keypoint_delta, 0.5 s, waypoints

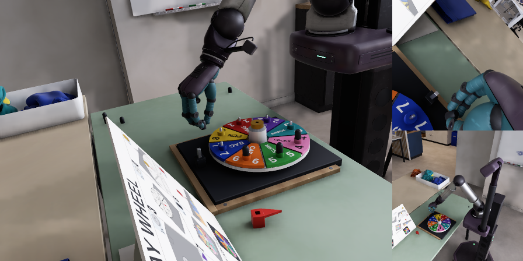R -25 330 707, 0 100 0, -81 0 -58, 7, tips 16 36 124, 24 59 125, 7 57 126, -10 43 56, -22 42 51. Base. Camera 448, -6 45 89, 99 12 0

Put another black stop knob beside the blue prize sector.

R541517471493500498505500503t500512496i499495498m499494497r500500500l501499501 B500500500
